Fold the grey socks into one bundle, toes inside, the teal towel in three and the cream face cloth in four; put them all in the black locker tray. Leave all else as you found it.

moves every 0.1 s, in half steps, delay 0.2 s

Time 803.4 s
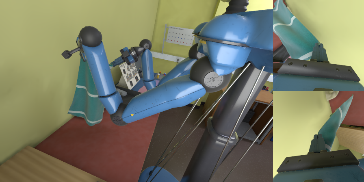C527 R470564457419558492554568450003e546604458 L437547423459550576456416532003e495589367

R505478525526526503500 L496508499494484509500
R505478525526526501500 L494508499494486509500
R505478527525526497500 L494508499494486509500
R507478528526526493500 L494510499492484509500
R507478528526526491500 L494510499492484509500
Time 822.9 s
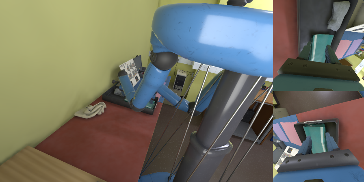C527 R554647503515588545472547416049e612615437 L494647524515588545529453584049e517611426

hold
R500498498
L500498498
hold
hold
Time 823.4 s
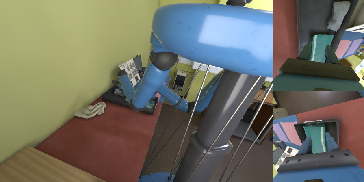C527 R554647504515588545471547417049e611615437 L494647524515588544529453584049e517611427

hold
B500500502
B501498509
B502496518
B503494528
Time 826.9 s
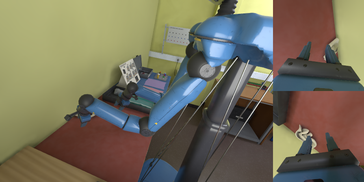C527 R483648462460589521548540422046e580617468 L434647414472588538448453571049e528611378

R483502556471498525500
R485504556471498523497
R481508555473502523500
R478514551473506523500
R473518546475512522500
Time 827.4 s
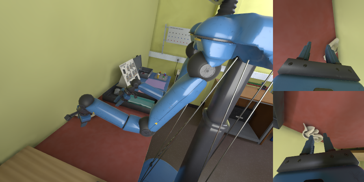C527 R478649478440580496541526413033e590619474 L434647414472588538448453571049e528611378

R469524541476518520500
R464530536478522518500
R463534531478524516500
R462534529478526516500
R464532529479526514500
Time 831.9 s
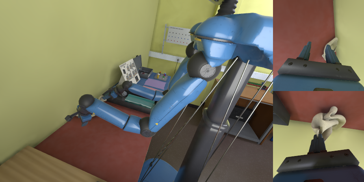C527 R452643488425564517497522403003e575616474 L436645414473587541444451567049e528611377

R498440477516508493500 L521476506527480489500
R500444478516508493500 L523476507527480487500
R500444480513508494500 L523476507527480487500
R498444479513508494500 L521476506527480487500
R498446479514508493500 L521476506527480487500
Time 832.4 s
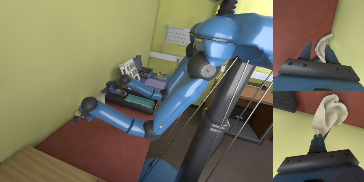C527 R452628482431566531491536407003e568614470 L440640416473579554430445545046e533613375

R498446477516508493500 L521474506529480487500
R500444478516510493500 L524476505529480487500
R500444480514510493500 L524476505527480487500
R500444480514508493500 L521474506527480489500
R500444480516508493500 L521476506527480489497
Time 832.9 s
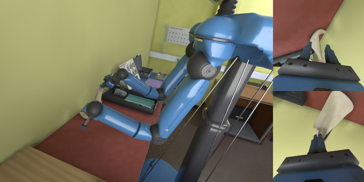C527 R451611476439564547486550414003e558609465 L447633418469565569416447512046e541616372

R500446480516508493500 L523476507527480487500
R498446479513508494500 L523476507527480487500
R498444477513508494500 L521476506527480489500
R500444478516508493500 L521476506529480489500
R500444480516508493500 L521476506529480487500
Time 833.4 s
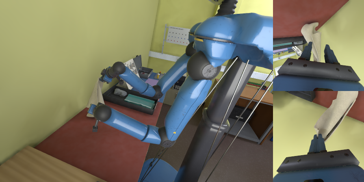C527 R451596470447561560484561423003e548602457 L453626420462551577411458483043e551618371

R500444480514508493500 L523476507527480487500
R500444480513510494500 L523474507527480487500
R500444478515510495500 L523474507527480489497
R500446480516508493500 L521476506527480489500
R498446479514508493500 L521476506529480487500
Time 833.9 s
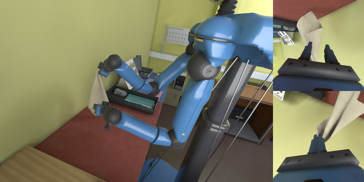C527 R451581464457555571482573434003e539593449 L459619421451535580413477456043e564619370

R498444479513508494500 L521474506529478487500
R500446480513508494500 L521476506525480489500
R501466486509504496500 L516484503516488493500
R501488496 L506494501506496499500
hold
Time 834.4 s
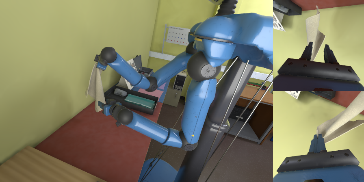C527 R451566458465547581482581445003e532582441 L465613423439522576422499438040e577618369

R500500502
hold
hold
hold
hold
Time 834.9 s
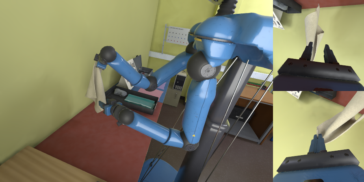C527 R451566458465547581483582445003e532581440 L465613423438521576422500437040e579618369

hold
hold
hold
hold
hold
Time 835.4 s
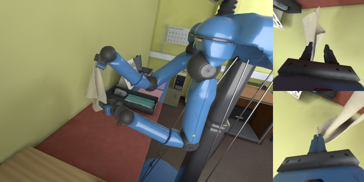C527 R451566458465547581483582445003e532581440 L465612423438521576422500437040e579618369

hold
hold
hold
hold
hold
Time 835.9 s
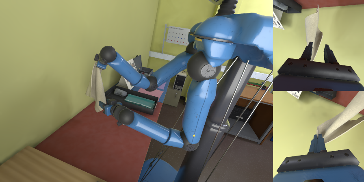C527 R451566458465547581483582445003e532581440 L465612423438521576422500437040e578618369

hold
hold
hold
hold
hold
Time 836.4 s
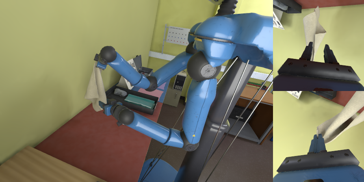C527 R451566458465547581483582445003e532581440 L465612423439521576422500437040e578618369

hold
hold
hold
hold
hold
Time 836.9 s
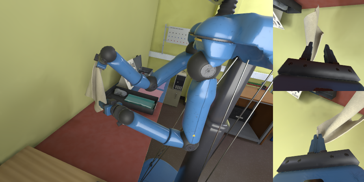C527 R451566458465547581483582445003e532581440 L465612423439521576422500437040e578618369

hold
hold
hold
hold
hold
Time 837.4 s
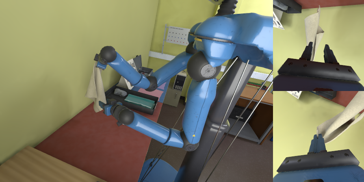C527 R451566458465547581483582445003e532581440 L465612423439521576422500437040e578618369

hold
hold
hold
hold
hold
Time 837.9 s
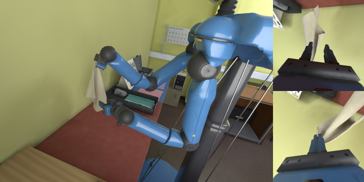C527 R451566458465547581483582445003e532581440 L465612423439521576422500437040e578618369

hold
hold
hold
hold
hold
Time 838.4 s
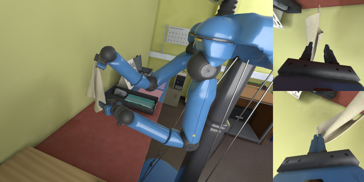C527 R451566458465547581483582445003e532581440 L465612423439521576422500437040e578618369

hold
hold
hold
hold
hold
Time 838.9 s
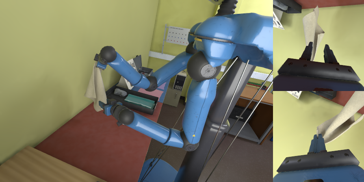C527 R451566458465547581483582445003e532581440 L465612423439521576422500437040e578618369

hold
hold
hold
hold
hold
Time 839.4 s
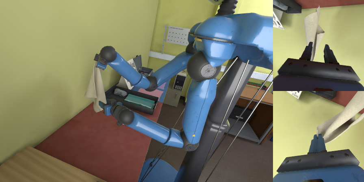C527 R451566458465547581483582445003e532581440 L465612423439521576422500437040e578618369

hold
hold
hold
hold
hold
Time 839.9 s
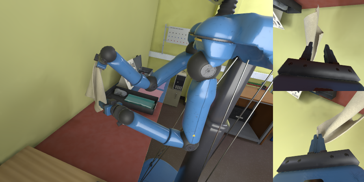C527 R451566458465547581483582445003e532581440 L465612423439521576422500437040e578618369

hold
hold
hold
hold
hold
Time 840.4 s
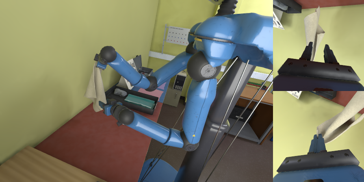C527 R451566458465547581483582445003e532581440 L465612423439521576422500437040e578618369

hold
hold
hold
hold
hold
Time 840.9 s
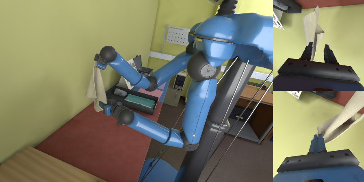C527 R451566458465547581483582445003e532581440 L465612423439521576422500437040e578618369

hold
hold
hold
hold
hold
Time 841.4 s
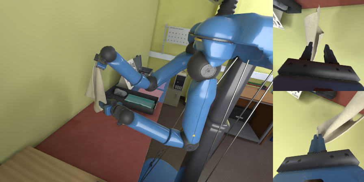C527 R451566458465547581483582445003e532581440 L465612423439521576422500437040e578618369

hold
hold
hold
hold
hold
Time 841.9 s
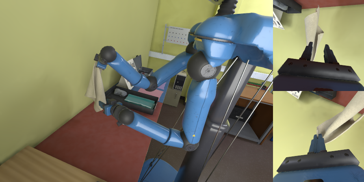C527 R451566458465547581483582445003e532581440 L465612423439521576422500437040e578618369

hold
hold
hold
hold
hold
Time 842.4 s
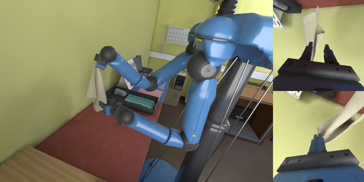C527 R451566458465547581483582445003e532581440 L465612423439521576422500437040e578618369

hold
hold
hold
hold
hold
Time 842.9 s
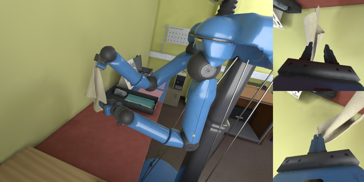C527 R451566458465547581483582445003e532581440 L465612423439521576422500437040e578618369

hold
hold
hold
hold
hold
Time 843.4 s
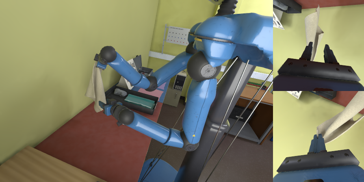C527 R451566458465547581483582445003e532581440 L465612423439521576422500437040e578618369

L482506519
L464512538
L456514546
L457514544
L457514544
L457514542
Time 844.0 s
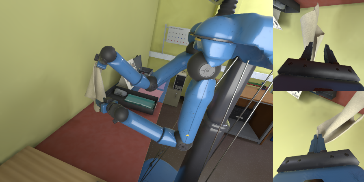C527 R451566458465547581483582445003e532581440 L457615431439521576422500437040e571619369

L459514543
L459514543
L455512540
L456510536
L471506521
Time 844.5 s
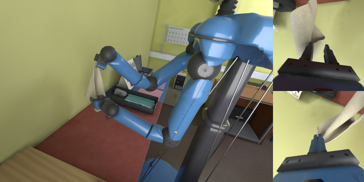C527 R451566458465547581483582445003e532581440 L445619443439521576422500437040e558619373

hold
L502500498
L504500499500500500460
hold
L500500500
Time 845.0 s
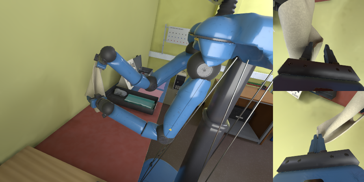C527 R451566458465547581483582445003e532581440 L440620447439521576422500437040e551618375

hold
hold
hold
hold
hold
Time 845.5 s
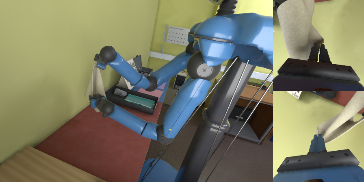C527 R451566458465547581483582445003e532581440 L440621447439521576422500437007e551618375

hold
hold
hold
hold
hold
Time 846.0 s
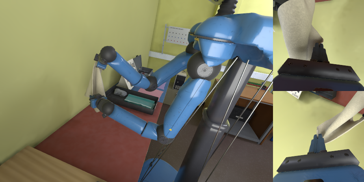C527 R451566458465547581483582445003e532581440 L440621447439521576422500437003e551618375

hold
hold
hold
hold
hold
